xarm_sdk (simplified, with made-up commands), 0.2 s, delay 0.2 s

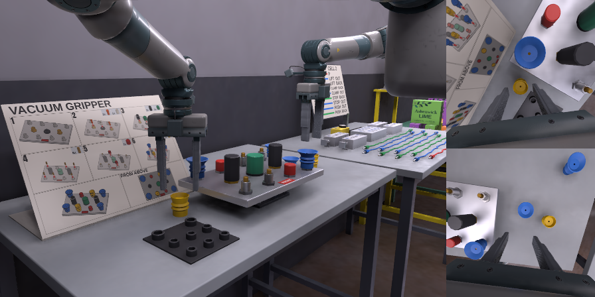R 450 -237 134, 0 0 -100, 0 -100 0, 65. L 516 256 74, 0 0 -100, -78 -63 0, 65. Base. Camera -118 797 340, 66 -72 -21, -74 -68 0
right.set_servo_cartesian([450.4, -236.6, 134.3, -180.0, 0.2, 0.0])
right.set_gripper_position(434)
left.set_servo_cartesian([516.1, 256.5, 74.4, 179.8, 0.1, -51.2])
left.set_gripper_position(432)
base.move(0.0, 0.0, 0.0)

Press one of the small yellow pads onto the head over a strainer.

right.set_servo_cartesian([487.2, -317.1, 99.8, -180.1, 0.1, 0.0])
left.set_servo_cartesian([516.2, 256.5, 74.3, 179.8, 0.2, -51.2])
base.move(0.0, 0.1, 0.0)
